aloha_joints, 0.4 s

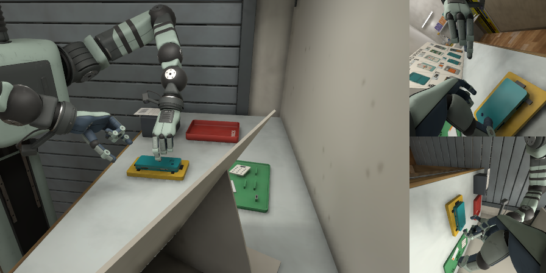R joints 136 32 42 143 -1 27 -116, 392 3 115, 69 20 -70, -19 98 9, 40, tips 13 3 104, 13 75 105, 5 37 63, -8 34 56. L joints 129 45 44 120 25 -15 -86, 430 112 55, 0 0 -100, -29 96 -1, 36, tips 13 -6 94, 13 -72 95, 6 -37 62, -8 -34 55. Torso joints 669. Base. Camera 773 -390 376, -37 83 -41, 91 41 1
[2.251, 0.793, 0.771, 2.099, 0.428, -0.264, -1.492, 0.44, 0.013, -0.006, 0.094, 0.013, -0.072, 0.095, 0.006, -0.037, 0.062, -0.008, -0.034, 0.055, 2.374, 0.558, 0.725, 2.494, -0.011, 0.463, -2.030, 0.50, 0.013, 0.003, 0.104, 0.013, 0.075, 0.105, 0.005, 0.037, 0.063, -0.008, 0.034, 0.056, 0.669, 0.000, 0.000, 0.000]

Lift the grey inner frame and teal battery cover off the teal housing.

[2.252, 0.793, 0.771, 2.100, 0.428, -0.264, -1.492, 0.45, 0.013, -0.005, 0.094, 0.013, -0.072, 0.095, 0.005, -0.037, 0.063, -0.008, -0.034, 0.055, 2.184, 0.235, 0.821, 2.471, -0.035, 0.769, -2.068, 0.50, 0.013, 0.003, 0.104, 0.013, 0.075, 0.105, 0.005, 0.037, 0.062, -0.008, 0.034, 0.055, 0.669, 0.000, 0.000, 0.000]
